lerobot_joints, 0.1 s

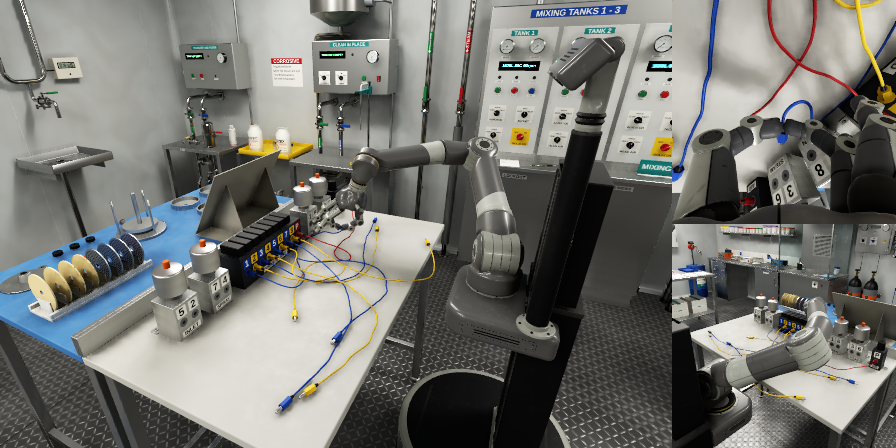R joints 76 60 98 112 -92 80 -23, 608 -87 55, 35 6 -94, 71 63 31, 0, tips 0 -14 158, 30 95 176, 0 9 160, -30 95 176. Torso joints 599. Base. Camera 48 1048 668, 41 -81 -42, -90 -45 -2
{"j1.pos": 76.2, "j2.pos": 59.9, "j3.pos": 98.2, "j4.pos": 112.3, "j5.pos": -92.0, "j6.pos": 79.7, "j7.pos": -23.1, "grip.pos": 0, "thumb_x.pos": 0.0, "thumb_y.pos": -14.0, "thumb_z.pos": 157.5, "index_x.pos": 30.3, "index_y.pos": 95.2, "index_z.pos": 176.0, "middle_x.pos": 0.0, "middle_y.pos": 9.1, "middle_z.pos": 160.1, "ring_x.pos": -30.3, "ring_y.pos": 94.6, "ring_z.pos": 176.0, "t1.pos": 598.9, "forward.pos": 0.0, "left.pos": 0.0, "turn_left.pos": 0.0}

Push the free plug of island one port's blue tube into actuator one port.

{"j1.pos": 76.9, "j2.pos": 62.1, "j3.pos": 98.5, "j4.pos": 111.5, "j5.pos": -90.6, "j6.pos": 78.0, "j7.pos": -31.8, "grip.pos": 0, "thumb_x.pos": 0.0, "thumb_y.pos": -9.2, "thumb_z.pos": 154.8, "index_x.pos": 30.3, "index_y.pos": 95.3, "index_z.pos": 175.9, "middle_x.pos": 0.0, "middle_y.pos": 1.5, "middle_z.pos": 155.4, "ring_x.pos": -30.3, "ring_y.pos": 95.2, "ring_z.pos": 176.2, "t1.pos": 598.9, "forward.pos": 0.1, "left.pos": 0.0, "turn_left.pos": 0.0}
